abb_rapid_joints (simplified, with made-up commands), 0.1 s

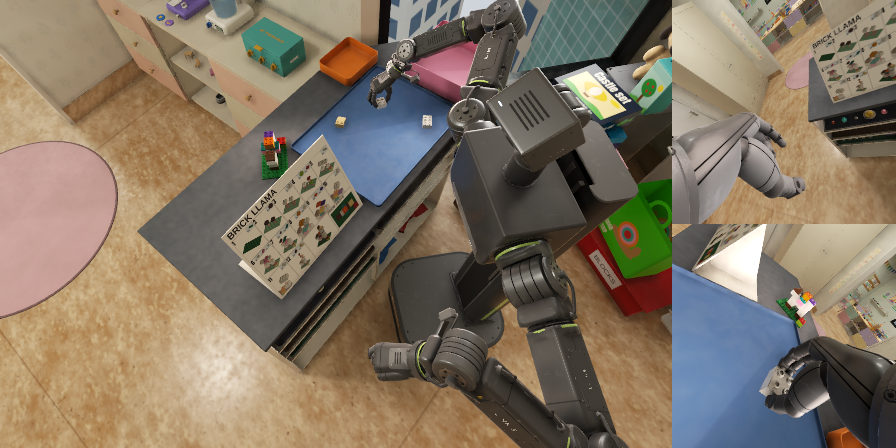R joints 65 128 -103 105 141 -31 -68, 209 -580 125, 0 0 -100, 99 15 0, 26, tips 13 18 105, 21 56 106, 6 56 105, -9 35 47, -18 35 43. L joints 134 90 -102 134 94 -81 31, 380 299 361, 0 0 -100, -97 26 0, 30, tips 13 -10 104, 12 -69 105, 5 -37 63, -8 -34 55, -17 -32 50. Torso joints 720. Base. Camera 454 389 1157, -2 -45 -89, -99 15 -6
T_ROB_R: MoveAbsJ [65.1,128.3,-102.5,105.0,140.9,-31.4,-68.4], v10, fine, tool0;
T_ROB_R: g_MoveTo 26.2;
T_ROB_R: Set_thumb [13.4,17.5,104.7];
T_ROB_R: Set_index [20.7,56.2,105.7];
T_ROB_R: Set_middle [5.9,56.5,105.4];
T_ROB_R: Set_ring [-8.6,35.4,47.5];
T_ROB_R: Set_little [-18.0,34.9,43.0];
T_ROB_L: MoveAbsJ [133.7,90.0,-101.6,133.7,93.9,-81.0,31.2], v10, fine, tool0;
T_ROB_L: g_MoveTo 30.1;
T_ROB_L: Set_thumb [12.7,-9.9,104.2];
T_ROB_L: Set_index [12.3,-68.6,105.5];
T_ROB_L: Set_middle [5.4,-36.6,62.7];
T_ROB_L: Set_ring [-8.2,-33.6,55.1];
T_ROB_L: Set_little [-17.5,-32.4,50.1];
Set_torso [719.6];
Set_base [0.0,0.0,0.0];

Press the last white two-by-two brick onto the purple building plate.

T_ROB_R: MoveAbsJ [53.2,119.0,-89.5,105.1,135.3,-23.7,-50.9], v600, fine, tool0;
T_ROB_R: g_MoveTo 11.3;
T_ROB_R: Set_thumb [15.7,40.5,98.6];
T_ROB_R: Set_index [18.9,44.8,102.5];
T_ROB_R: Set_middle [4.6,45.1,101.2];
T_ROB_R: Set_ring [-8.3,35.1,47.6];
T_ROB_R: Set_little [-17.6,34.9,42.9];
T_ROB_L: MoveAbsJ [133.8,89.9,-101.6,133.6,94.1,-81.1,31.2], v10, fine, tool0;
T_ROB_L: g_MoveTo 30.2;
T_ROB_L: Set_thumb [12.1,-9.9,104.9];
T_ROB_L: Set_index [12.4,-68.7,105.5];
T_ROB_L: Set_middle [5.4,-36.6,62.8];
T_ROB_L: Set_ring [-8.2,-33.7,54.5];
T_ROB_L: Set_little [-17.2,-32.5,50.2];
